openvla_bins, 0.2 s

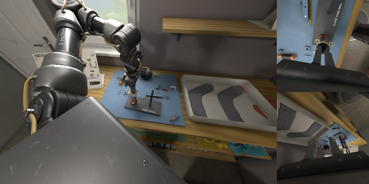R 504 92 318, -38 23 90, -73 52 -44, 38. L -31 -15 560, 0 65 76, -26 73 -63, 11. Base. Head 41 50. Camera 1401, 0 -65 -76

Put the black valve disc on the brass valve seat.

128 128 128 128 128 128 87 128 129 130 128 128 128 18 128 128 128 128 128
